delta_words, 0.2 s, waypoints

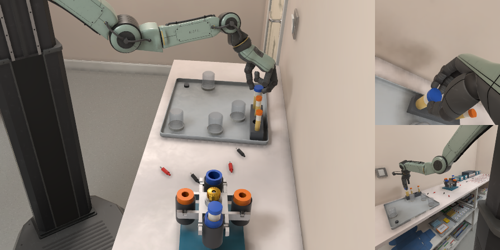R 259 747 1274, 0 100 0, 95 0 -32, 27, tips 20 31 148, 31 78 150, 9 77 150, -13 48 74. Base. Camera 883, 0 58 81, 100 0 0

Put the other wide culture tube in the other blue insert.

R left 1 up 46 close 15t500508498i500497499m500495498r500501497 B500500500
